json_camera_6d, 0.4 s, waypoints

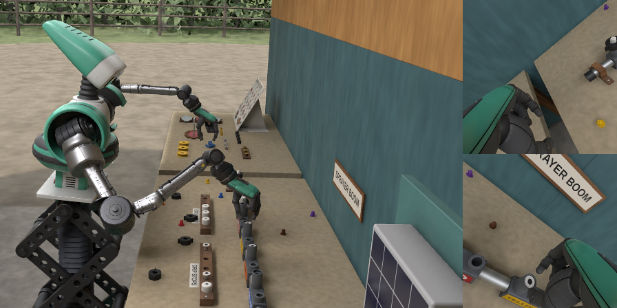R 52 194 1719, 2 97 25, 100 -1 -4, 14, tips 15 26 124, 15 66 126, 7 44 67, -10 42 59, -22 41 54. L -102 -70 2376, -4 96 28, -100 -2 -5, 23, tips 15 -20 124, 15 -73 125, 7 -43 74, -10 -40 66, -21 -39 60. Base. Camera 1632, 4 -96 -28
{"right": {"position": [0.052, 0.194, 1.719], "rotation": [0.033, -0.250, 0.968, 0.999, -0.013, -0.037], "gripper": 0.014, "thumb": [0.015, 0.026, 0.124], "index": [0.015, 0.066, 0.126], "middle": [0.007, 0.044, 0.067], "ring": [-0.010, 0.042, 0.059], "little": [-0.022, 0.041, 0.054]}, "left": {"position": [-0.102, -0.070, 2.376], "rotation": [0.045, 0.285, -0.957, -0.998, -0.021, -0.053], "gripper": 0.023, "thumb": [0.015, -0.020, 0.124], "index": [0.015, -0.073, 0.125], "middle": [0.007, -0.043, 0.074], "ring": [-0.010, -0.040, 0.066], "little": [-0.021, -0.039, 0.060]}, "base": [0.000, 0.000, 0.000]}

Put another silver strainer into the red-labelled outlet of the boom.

{"right": {"position": [-0.007, 0.198, 1.694], "rotation": [0.011, -0.262, 0.965, 1.000, 0.004, -0.010], "gripper": 0.017, "thumb": [0.015, 0.023, 0.124], "index": [0.015, 0.069, 0.126], "middle": [0.007, 0.043, 0.073], "ring": [-0.010, 0.040, 0.065], "little": [-0.022, 0.040, 0.058]}, "left": {"position": [-0.102, -0.070, 2.376], "rotation": [0.045, 0.285, -0.957, -0.998, -0.021, -0.053], "gripper": 0.023, "thumb": [0.015, -0.020, 0.124], "index": [0.015, -0.073, 0.125], "middle": [0.007, -0.043, 0.074], "ring": [-0.010, -0.039, 0.065], "little": [-0.022, -0.039, 0.059]}, "base": [0.000, 0.000, 0.000]}
